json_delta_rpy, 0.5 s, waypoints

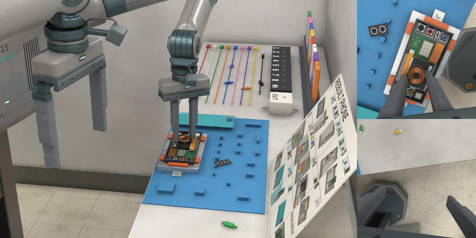R 523 -323 314, 0 0 -100, 0 -100 0, 128. L 459 235 45, 0 -1 -100, -69 -72 1, 36. Base. Camera 1047 -1011 768, -39 81 -44, 90 43 -1

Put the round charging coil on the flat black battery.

{"right": {"position": {"x": 0.1, "y": -0.1, "z": -0.1}, "rotation": {"roll": 0.1, "pitch": 0.0, "yaw": 0.0}}, "left": {"position": {"x": 1.5, "y": -0.3, "z": -7.2}, "grip": 0.28}, "base": {"forward": -0.1, "left": 0.0, "turn_left": 0.0}}
